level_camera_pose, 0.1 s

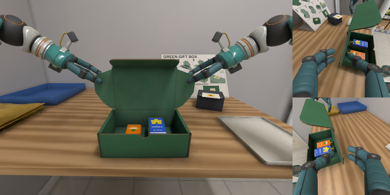R 152 73 427, -79 56 24, 28 -2 96, 31, tips 0 -24 145, 12 24 147, -12 24 147. L -158 74 426, 79 57 23, 26 3 -96, 32, tips 0 25 145, 12 -24 147, -12 -24 146. Base. Head 0 18. Camera 260, 0 31 95, 100 0 0
R538518357421556524528498596031t500500500i500500500m500500500 L460519357579557523526503404032t500500500i500500500m500500500 B500500500 E500500

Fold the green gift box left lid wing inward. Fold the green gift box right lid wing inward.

R538518357421556524528498596025t500504500i500495500m500495500 L460519356579557524527503404024t500495500i500506499m500505500
